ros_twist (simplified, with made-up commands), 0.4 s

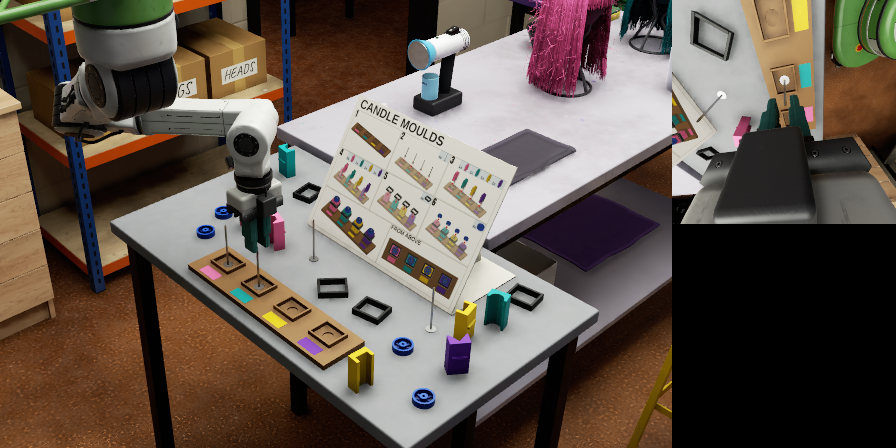R 567 33 976, 0 -1 -100, -100 1 0, 18. Base. Camera -291 -1131 1944, 57 62 -54, 74 -67 0

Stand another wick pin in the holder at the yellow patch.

twist: {linear: {x: 0.139, y: 0.008, z: 0.047}, angular: {x: 0.00, y: 0.00, z: -0.49}}
gripper: {position: 0.028}
cmd_vel: {linear: {x: 0.000, y: 0.000}, angular: {z: 0.000}}
